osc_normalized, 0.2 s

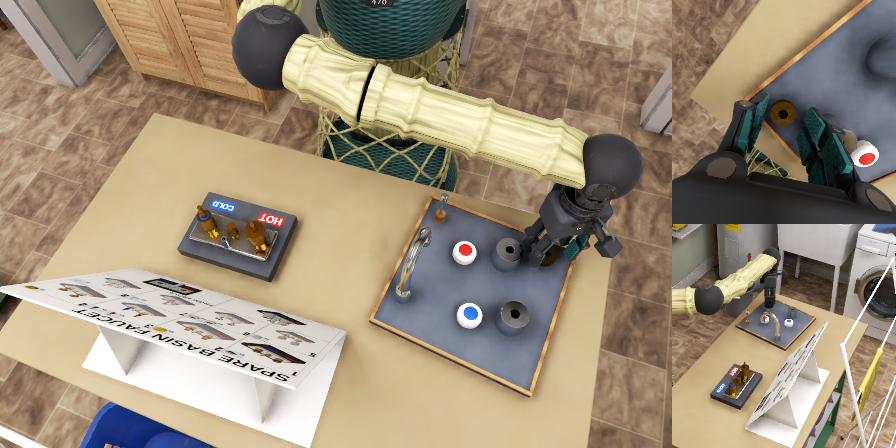R 682 360 55, 0 1 -100, 32 -95 -1, 50. Camera 1110 117 834, -47 -14 -87, -17 98 -7

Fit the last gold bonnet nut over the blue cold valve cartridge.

[-0.002, 0.000, -0.082, -0.007, 0.002, 0.000, 0.11]
